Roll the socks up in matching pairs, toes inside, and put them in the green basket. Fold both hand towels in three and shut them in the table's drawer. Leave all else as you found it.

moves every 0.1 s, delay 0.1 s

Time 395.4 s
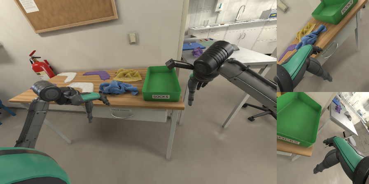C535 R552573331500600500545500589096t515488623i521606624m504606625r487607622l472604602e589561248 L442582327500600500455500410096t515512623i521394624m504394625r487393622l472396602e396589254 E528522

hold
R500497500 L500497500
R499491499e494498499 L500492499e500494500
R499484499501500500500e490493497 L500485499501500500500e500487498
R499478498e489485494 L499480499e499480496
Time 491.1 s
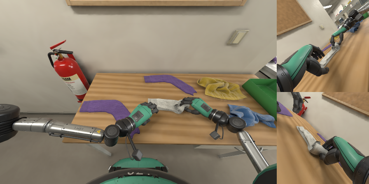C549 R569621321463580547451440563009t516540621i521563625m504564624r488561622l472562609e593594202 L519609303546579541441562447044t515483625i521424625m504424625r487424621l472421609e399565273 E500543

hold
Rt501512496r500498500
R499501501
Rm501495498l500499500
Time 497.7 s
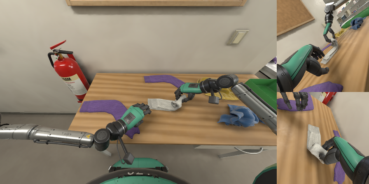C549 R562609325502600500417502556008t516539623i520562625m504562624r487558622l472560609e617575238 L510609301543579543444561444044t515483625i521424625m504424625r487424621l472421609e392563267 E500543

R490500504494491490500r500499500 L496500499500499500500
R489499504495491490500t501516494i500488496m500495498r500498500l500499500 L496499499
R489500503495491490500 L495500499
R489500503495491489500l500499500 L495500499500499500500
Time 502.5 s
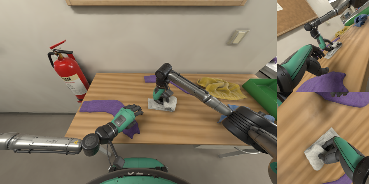C549 R543617328568573504427568495008t518538624i520561626m504560625r487556622l473557609e590576277 L500609300541579546447561442044t515483625i521424625m504424625r487424621l472421609e386560259 E500543

R500499500500500502500t498494501i501501500m500502501r500505500l500506500
Rt498491501i501506500m500505500r500507500l500508500
R500499500500500502500t498495500i500502500m500501500r500502500l500503500
R499498500500500502500t499493500i500506500m500505500r500506500l500506500
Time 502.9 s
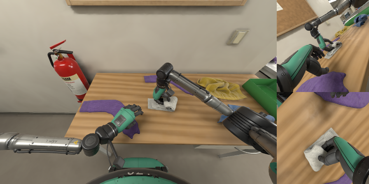C549 R543616329566575505425566495019t516530625i521563626m504564626r487564622l473566609e590576276 L500609300541579546447561442044t515483625i521424625m504424625r487424621l472421609e386560259 E500543

R498498500500500502500t500499500i500501500m500501500r500502500l500501500
R498497500500501503500t500496500i500506500m500506500r500507500l500506500
R496494500500501504500t501500500i500501500m500502500r500502500l500502500
R492487499500501506500t500494500i500506500m500507500r500506500l500507500
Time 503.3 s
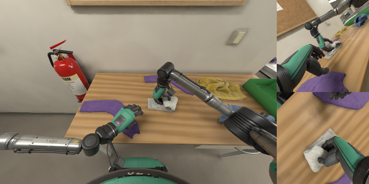C549 R542616329563577504423564495029t515525625i521568626m504568626r487569622l472570609e591576276 L500609300541579546447561442044t515483625i521424625m504424625r487424621l472421609e386560259 E500543

R488480499500502509500t500499500i500501500m500501500r500501500l500501500
R491479500500503511500t500494500i500506500m500506500r500505500l500506500
R496481500500503512500t500499500i500501500m500501500r500501500l500501500
R503485500500504514500t500495500i500505500m500505500r501505499l500505500
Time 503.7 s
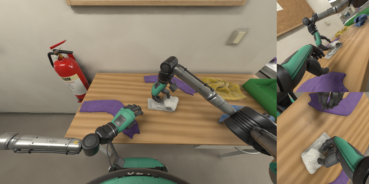C549 R538609328554584503416554497037t515521625i521573626m504573626r487573622l472576610e591576276 L500609300541579546447561442044t515483625i521424625m504424625r487424621l472421609e386560259 E500543

R509487500500504515500t500499500i500501500m500501500r501501499l500501500
R513489500500504516500t500495500i500505500m500504500r500504500l500504500
R514490500500505516500t500499500i500501500m500501500r500501500l500501500
R515493500500505516500t500496500i500504500m500504500r500504500l500504500
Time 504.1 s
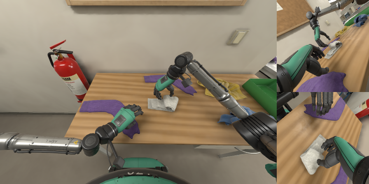C549 R540603328534594500406534502045t515517625i521577626m504577626r488577621l472579610e597576270 L500609300541579546447561442044t515483625i521424625m504424625r487424621l472421609e386560259 E500543

R515496500501504516500t500499500i500501500m500501500r500501500l500501500
R515499500501504516500t500496500i500503500m500503500r500504500l500503500
R515502500502504516500t501498500i500501500r500502500l500501500
R516504500502504515500t501497500i500503500m500503500r500503500l500503500
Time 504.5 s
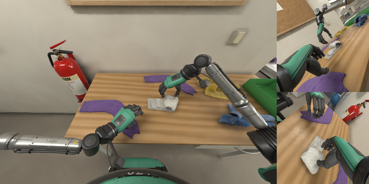C549 R546602328510600500401510509051t514514625i521580626m504580626r488580622l472582610e604578261 L500609300541579546447561442044t515483625i521424625m504424625r487424621l472421609e386560259 E500543

R516506500502504515500
R515508501502504514500t500497500i500503500m500502500r500502500l500502500
R514509500502503513500m500502500r500502500l501501500
R511507500501502510500
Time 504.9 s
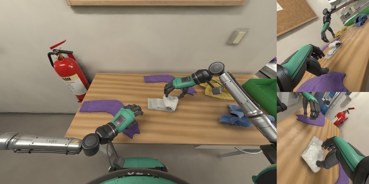C549 R551604329487599503402487515057t515511625i521583626m504583626r488583621l472586610e608580251 L500609300541579546447561442044t515483625i521424625m504424625r487424621l472421609e386560259 E500543

R508506500501502507500
R504504500
R501501500
hold
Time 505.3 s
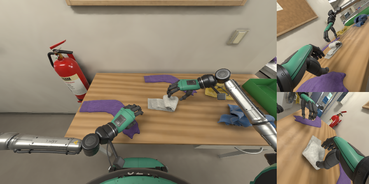C549 R554607329476597505405475517059t515510625i521584626m504584626r488585621l473586610e608582246 L500609300541579546447561442044t515483625i521424625m504424625r487424621l472421609e386560259 E500543

hold
R500503499i500501500l500501500
R501507499500501500500t500499500m500501500r500501500
R501511498499502501500
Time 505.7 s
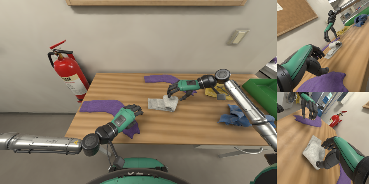C549 R555608328476597505405476517060t515510625i521584626m504584626r488585621l473587610e609582246 L500609300541579546447561442044t515483625i521424625m504424625r487424621l472421609e386560259 E500543

R502512498t500498500i500502500m500502500r500502500l500501500
R502514498500501500500
R502514499500502500500t500498500l500501500
R501514498r500501500
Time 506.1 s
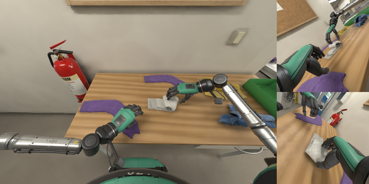C549 R555613328476597505405475520063t515508625i521586626m504586626r488586621l473588609e608584244 L500609300541579546447561442044t515483625i521424625m504424625r487424621l472421609e386560259 E500543

R502513498500501500500m500501500l500501500
R501510499500501500500
R501507499500501500500
hold
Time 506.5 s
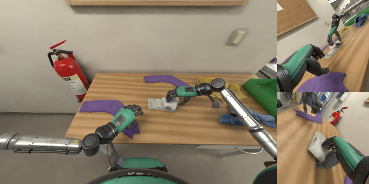C549 R556618327475597505406475522065t515507625i521587626m504587626r487587621l473588609e607585242 L500609300541579546447561442044t515483625i521424625m504424625r487424621l472421609e386560259 E500543

hold
R500500500i499500499
Rm500500499
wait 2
R500501500
hold
R500502500i500499501
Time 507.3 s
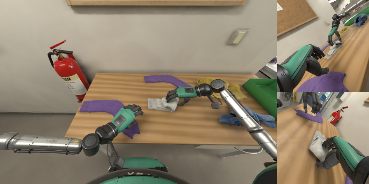C549 R556619327475597505406475522066t515507625i520587625m504587625r487587621l473588609e607585242 L500609300541579546447561442044t515483625i521424625m504424625r487424621l472421609e386560259 E500543

Rm500499501
Ri501499501
Ri501498500m500498500r500498500
R499501500500500501500i501500500m500499500r500495500l500496500
R498501500500500502500t500506500i500498500m500498500l500496500
R498502501500500502500t500512500i499495500m500497500l500497499
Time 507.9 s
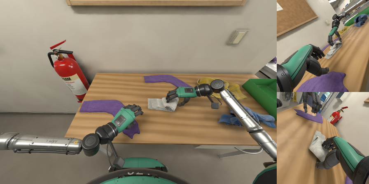C549 R556619327475597505406474522065t515507625i521587626m504586625r488584621l473585610e607585242 L500609300541579546447561442044t515483625i521424625m504424625r487424621l472421609e386560259 E500543

R497502501501500502500t501513499i499493500m500496500
R497501500501500502500t501514498i500491499m500494499r500496500l499498498
R498500500500500503500t501514497i500489499m500492499r500493500l499495499
R498500500500500503500t500512498i500489499m500491499r500492500l500493500
